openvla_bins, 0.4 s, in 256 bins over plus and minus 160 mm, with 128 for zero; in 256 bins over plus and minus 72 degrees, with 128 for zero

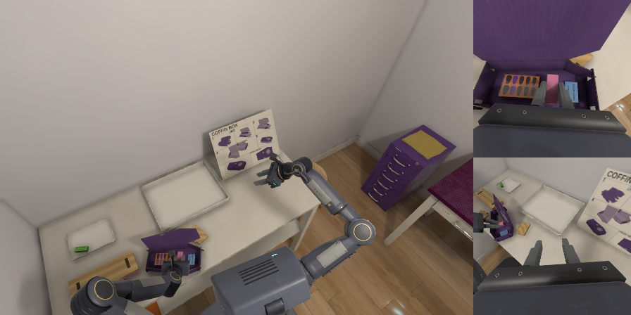R 98 96 1230, -71 26 66, 31 -72 62, 40. L -261 461 1260, -5 -8 100, 100 0 5, 23. Base. Camera 1319, 3 -65 -76

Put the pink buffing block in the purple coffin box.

128 128 128 128 128 128 93 127 142 144 128 128 128 88 128 128 128
